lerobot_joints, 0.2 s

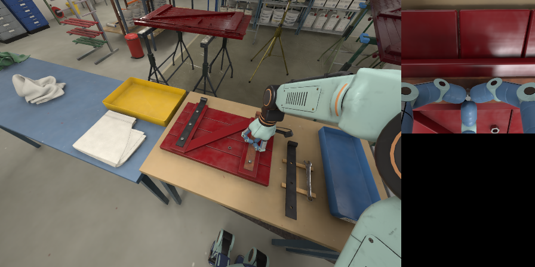R joints -23 21 99 -5 51 -130, 437 191 50, -1 0 -100, -91 41 1, 8, tips 0 -12 132, 10 6 132, -10 7 132. Torso joints 224. Base. Camera 39 244 582, 52 27 -81, 46 -89 0
{"j1.pos": -23.0, "j2.pos": 21.0, "j3.pos": 99.3, "j4.pos": -4.6, "j5.pos": 51.2, "j6.pos": -130.3, "grip.pos": 5, "thumb_x.pos": 0.0, "thumb_y.pos": -11.6, "thumb_z.pos": 131.8, "index_x.pos": 10.3, "index_y.pos": 5.6, "index_z.pos": 132.3, "middle_x.pos": -10.0, "middle_y.pos": 6.8, "middle_z.pos": 132.1, "t1.pos": 224.2, "forward.pos": 0.0, "left.pos": 0.0, "turn_left.pos": 0.0}

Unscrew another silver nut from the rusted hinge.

{"j1.pos": -23.0, "j2.pos": 21.1, "j3.pos": 99.6, "j4.pos": -4.8, "j5.pos": 50.9, "j6.pos": -132.9, "grip.pos": 0, "thumb_x.pos": 0.0, "thumb_y.pos": -5.2, "thumb_z.pos": 127.9, "index_x.pos": -0.5, "index_y.pos": 0.5, "index_z.pos": 124.8, "middle_x.pos": -1.3, "middle_y.pos": -0.2, "middle_z.pos": 125.5, "t1.pos": 224.2, "forward.pos": -0.1, "left.pos": 0.0, "turn_left.pos": 0.0}
